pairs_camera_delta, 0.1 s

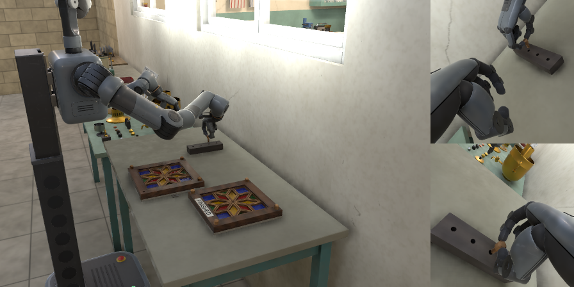R -30 -31 1881, 0 91 42, -33 -39 86, 3, tips 16 32 107, 25 58 109, 6 44 67, -13 40 59. L -221 -124 1939, 2 93 37, -99 6 -10, 10, tips 18 -28 108, 26 -65 109, 6 -43 74, -13 -40 66. Base. Camera 1547, -2 -93 -37

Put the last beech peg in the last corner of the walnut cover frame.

R: position x=-10 y=-3 z=-40 rotation rx=+0.4 ry=+1.7 rz=+1.1 grip=-3 thumb thumb_x=+3 thumb_y=+10 thumb_z=-5 index index_x=-1 index_y=-11 index_z=-6 middle middle_x=+0 middle_y=+0 middle_z=-2 ring ring_x=+0 ring_y=+1 ring_z=-2 | L: position x=+0 y=+0 z=-1 grip=+1 thumb thumb_x=+0 thumb_y=+0 thumb_z=+0 index index_x=-1 index_y=+0 index_z=+0 middle middle_x=+0 middle_y=+0 middle_z=+0 ring ring_x=+0 ring_y=+0 ring_z=+0 | base forward=+0 left=+0 turn_left=+0.0
